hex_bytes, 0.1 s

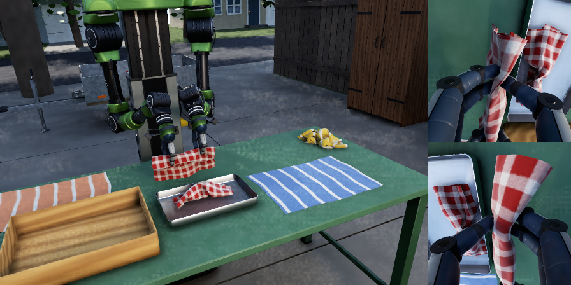R -197 545 1136, 4 100 -8, -41 9 91, 10, tips 0 -14 145, 12 13 146, -12 14 146. L -78 535 1189, 3 100 -8, 41 -9 -91, 0, tips 0 6 143, 12 -8 145, -12 -9 145. Base. Camera 673, -2 39 92, 100 5 0

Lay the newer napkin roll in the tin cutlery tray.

7F97F57FF800800800FFF80080080080080080080080080080480A7FF800800800FFD800800800800800800800800800800800800
